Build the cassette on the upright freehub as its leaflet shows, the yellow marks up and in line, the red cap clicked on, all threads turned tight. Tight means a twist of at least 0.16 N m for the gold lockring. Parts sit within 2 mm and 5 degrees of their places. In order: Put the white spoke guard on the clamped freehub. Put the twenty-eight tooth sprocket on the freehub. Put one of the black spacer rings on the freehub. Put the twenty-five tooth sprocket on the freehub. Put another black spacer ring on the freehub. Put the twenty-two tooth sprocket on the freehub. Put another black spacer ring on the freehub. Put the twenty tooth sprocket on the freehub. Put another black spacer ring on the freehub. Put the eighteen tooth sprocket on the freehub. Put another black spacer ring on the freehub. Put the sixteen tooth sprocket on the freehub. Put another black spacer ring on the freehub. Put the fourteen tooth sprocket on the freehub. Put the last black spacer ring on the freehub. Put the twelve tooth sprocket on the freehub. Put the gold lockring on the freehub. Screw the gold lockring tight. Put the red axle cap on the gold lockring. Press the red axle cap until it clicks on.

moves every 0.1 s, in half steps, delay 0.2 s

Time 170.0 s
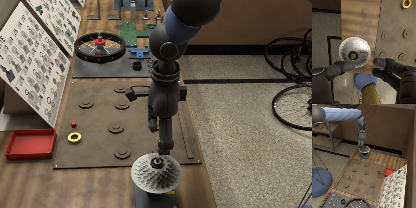C538 R513641393500600499493501600043t500467659i515532660m485532660e553523493

R518518600503538500500e508556596
R518518600503538500500e511564596
R517520602503538500500e514570596
R518520600503538500500e517576593
R517516582503532500500e516570575
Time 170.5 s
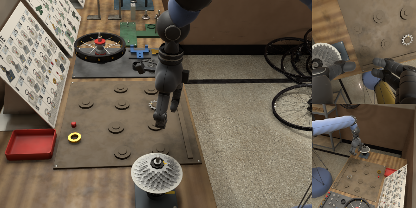C538 R517647421500600499530501595040t500468659i515530660m485530660e556537522

R513512564504524499500e513554552
R510508555504520499500e516536541
R510508552503520500500e523520540
R510508552503520500500e525510537
R510508552503520500500e527506535
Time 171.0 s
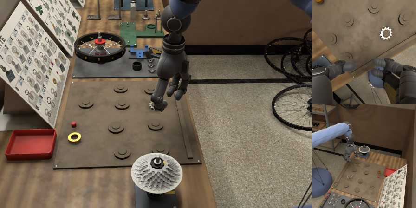C538 R520651443500600499555501583039t500468659i515530660m485530660e561554543

R511508551503518500500e530498533
R511508551503518500500e537480531
R511510557503522500500e545462528
R513510564500524500500e557444525
R514510568500526500500e562428520
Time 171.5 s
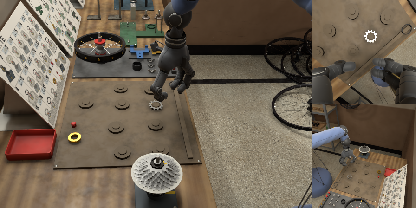C538 R522655457500600500570500572039t500468659i515530660m485530660e570554553

R517514582500530500500e572414513
R518518595500536500500e575436521
R517518602500538500500
R516520603500538500500
R516528598500538500500
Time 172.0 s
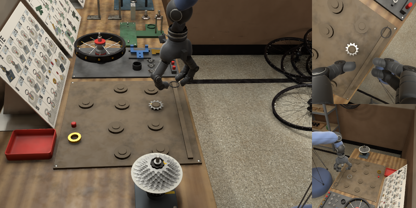C538 R526660478501600500587499550039t500468659i515530660m485530660e588535558

R516534589501538501500
R514540568501534501500
R510542547500526500500
R506540525501516499500
R503530508503508500500
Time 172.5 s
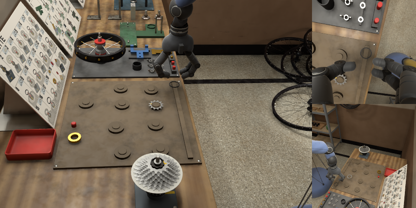C538 R529668502501600500598499519039t500468659i515530660m485530660e603533567

R503518500
R503506497
R504500499
hold
hold
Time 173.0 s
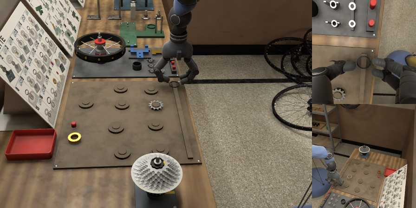C538 R530677506501600500600499508039t500468659i515530660m485530660e601536568

hold
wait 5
R500508500
R499518499
R499518499
R503510500
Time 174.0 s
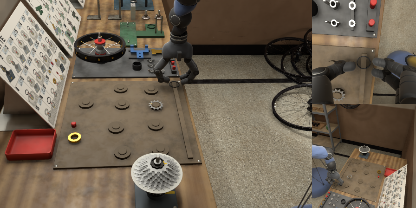C538 R530678506501600500600499509039t500468659i515530660m485530660e601536568

R504502501
hold
hold
Rt500505500i500495500m500495500
hold
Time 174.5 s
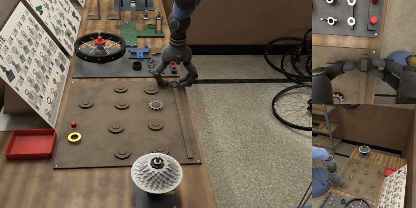C538 R529681507501600500600499509039t500468659i515530660m485530660e599538568

Ri500495500m500495500
Rt500499500i500495500m500495500
Rt500499499i500499499m500499499
Rt500501499i500499499m500499499
R501498499
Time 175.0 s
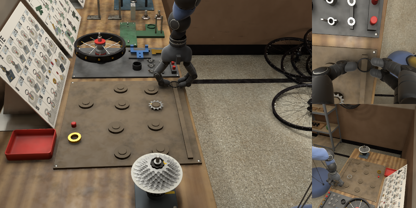C538 R529681507501600500600499509032t500472659i515526660m485526660e600538568

Rt500504499i500498500m500498500
hold
hold
R503486500i500497499
R503472494
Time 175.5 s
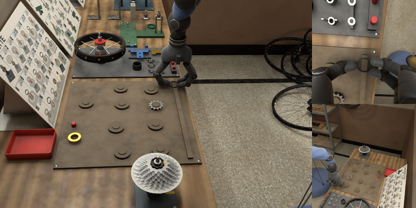C538 R529681506501600500600499509031t500472658i515525660m485525660e599538568

R500452477499498501500m500497499
R496438456499494501500t500503499i500497499
R493440431500490500500
R489452409501488499500
R484466397501486499500
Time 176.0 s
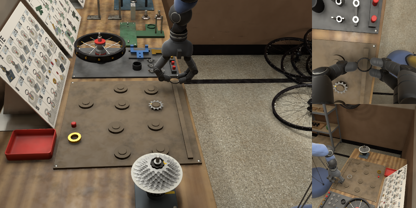C538 R529671501500600500599500511029t500473658i515524660m485524660e601535567

R484472394499486499500
R487474400499486499500
R489474407500486500500
R490478417500488500500
R493482428499490501500e446544475
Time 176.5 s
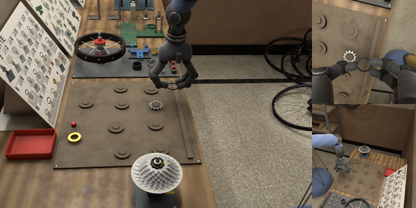C538 R525662475501600500597499523029t500473658i515524660m485524660e584541559

R496484439499492501500e455540477
R494484443499492499500
R493482442500492500500e467484456
R493482439499492501500e479448442
R494482438499492501500e489424432
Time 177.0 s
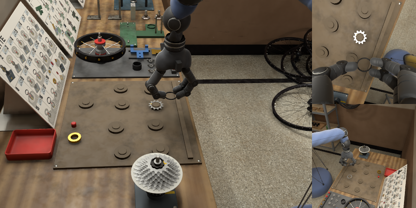C538 R522657456501600501595499532029t500473658i515524660m485524660e570548549

R493480431497492500500e486432426
R490476419497490500500
R489474409497486500500
R487474400497486500500
R487472397497486500500
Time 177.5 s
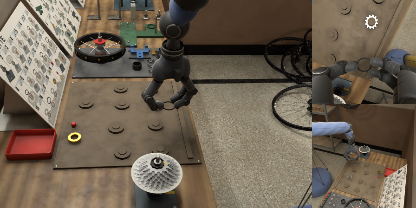C538 R520654439501600501592499539029t500473658i515524660m485524660e565529528

R487470394499486501500e472482412
R487470394499486501500e475486412
R486472398497486500500e480480409
R486472398497486500500e486478407
R487476400497484500500e486486409
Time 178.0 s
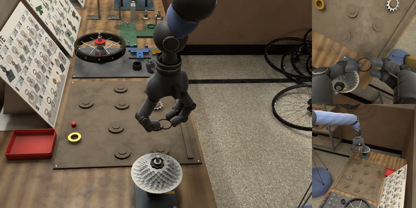C538 R515647408501600502585498552029t500473658i515524660m485524660e558520501

R490488411499486501500e479506425
R493506434499490501500e473522448
R494522458499492501500e467540473
R497526480e469544494
R503524494
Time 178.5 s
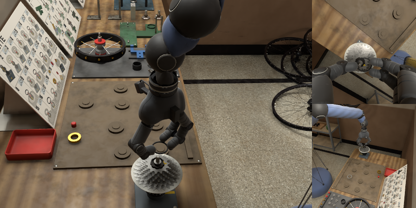C538 R512643385501600502579498562028t500473658i515524660m485524660e553517477

R504516499
R504506499499500501500
hold
hold
R501498501
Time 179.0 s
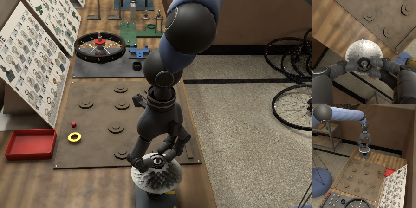C538 R511650381500600501577499564028t500473658i515524660m485524660e549523476

hold
hold
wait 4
R506502500
R506506500
R503506500
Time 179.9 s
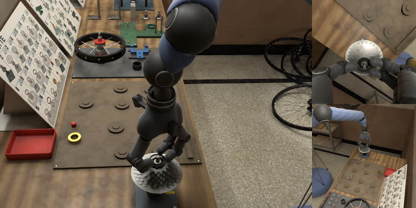C538 R511650381500600501577499564028t500473658i515524660m485524660e549523476

R503502500
R503500500
R503500500
hold
hold
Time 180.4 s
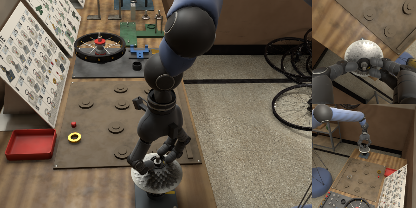C538 R511652381500600501577499564028t500473658i515524660m485524660e549524476

hold
hold
R503498500
hold
hold
hold
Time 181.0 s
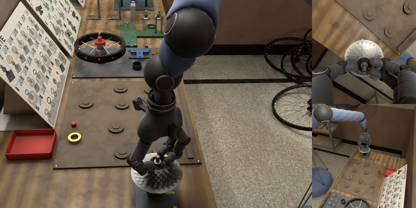C538 R511652381500600501577499564028t500473658i515524660m485523660e549524476

Rt500502500i500499500m500499500
R503496500500498500500t500499500i500499500m500499500
Rt500498500i500502500m500502500
R503496500500502500500t500497500i500503500m500503500
R503496500500500500500t500496500i500505500m500505500
Rm500504500
R503486500t500494500i500508500m500508500
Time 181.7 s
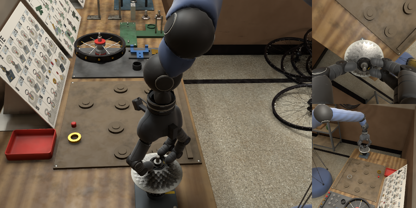C538 R511652381501600501577499564032t500471658i515526660m485525660e548524476

R504474501500502500500
R506458508500500500500
R504450518500494500500
R504460544500488500500
R503480568500486500500e508508565
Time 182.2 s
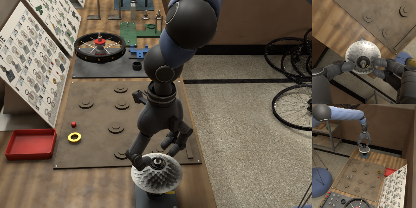C538 R511646382501600501576499565047t500465658i515534660m485534660e550522478

R501500589500484500500
R501514600500482500500
R504520603501484501500
R504522600501484501500
R506526599503482500500
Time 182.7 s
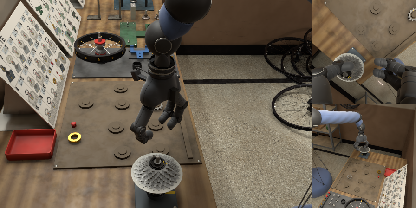C538 R511644401501600500567500575048t500464658i515534660m485534660e554523497

R504528600503482500500e511546585
R503528599501482501500
R503528599501484501500
R503524596503484500500
R503522591503484500500
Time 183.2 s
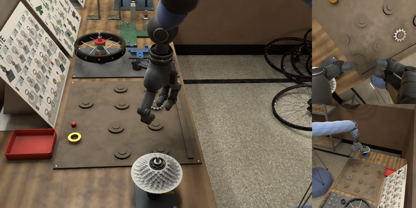C538 R511652429500600499553501585048t500464658i515534660m485534660e559534523

R504522583503486500500e528526559
R504522578503488500500e537484537
R503522579503486500500e542460525
R503532585501484501500e541482535
R503542585501484501500e533508541
